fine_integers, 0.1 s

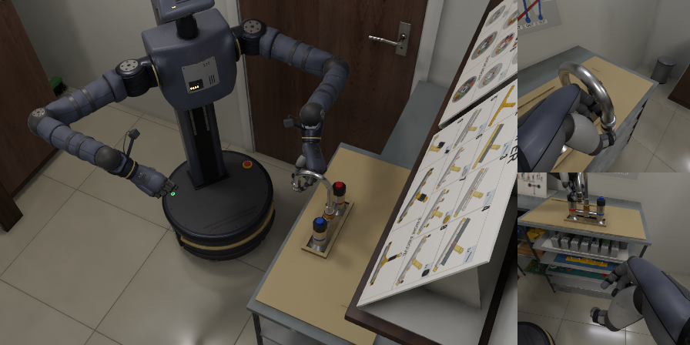R 459 -251 141, -23 44 -87, 88 47 0, 20, tips 15 22 124, 15 72 125, 6 43 74, -10 41 66, -21 39 59. L 668 103 161, 7 -57 -82, -99 -12 0, 11, tips 16 -28 124, 15 -62 125, 6 -45 63, -10 -43 56, -22 -42 51. Base. Camera 1636 -370 1556, -59 21 -77, 41 91 -7
45860,-25148,14132,-13731,-22911,-3708,2029,1490,2219,12423,1493,7180,12524,635,4316,7401,-965,4058,6588,-2102,3950,5929,66826,10266,16123,19969,-17716,6315,1097,1563,-2770,12448,1548,-6230,12520,615,-4502,6350,-1010,-4265,5601,-2192,-4199,5100,0,0,0

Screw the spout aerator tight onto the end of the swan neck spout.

45854,-25143,14138,-13731,-22912,-3708,2014,1500,2208,12423,1496,7116,12517,621,4356,7396,-969,4081,6572,-2168,3950,5974,66845,10250,16543,19965,-17717,6322,0,1626,-3669,12248,1677,-5363,12260,611,-4505,6368,-1068,-4213,5665,-2128,-4120,5158,6,0,5
